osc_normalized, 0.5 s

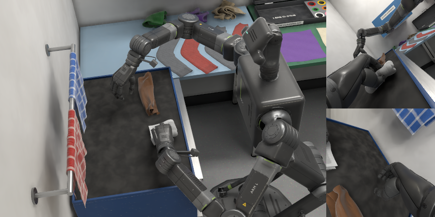R 533 -209 1052, 7 5 -100, 82 57 8, 33, tips 15 23 124, 21 70 125, 4 71 125, -13 71 122, -27 73 110. L 392 -7 997, 0 -62 -79, -1 79 -62, 6, tips 15 -37 123, 22 -59 126, 4 -59 126, -13 -53 122, -28 -55 109. Base. Camera 464 1098 2286, -4 -70 -72, -99 13 -6

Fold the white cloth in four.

[0.000, 0.000, 0.000, 0.000, 0.000, 0.000, 0.33, 0.000, 0.000, 0.000, 0.000, 0.000, 0.000, 0.000, 0.000, 0.000, 0.000, 0.000, 0.000, 0.000, 0.000, 0.000, 0.000, 0.042, -0.036, -0.006, 0.004, 0.008, 1.00, 0.000, 0.000, 0.000, 0.000, 0.000, 0.000, 0.000, 0.000, 0.000, 0.000, 0.000, 0.000, 0.000, 0.000, 0.000, 0.000, 0.000, 0.000]
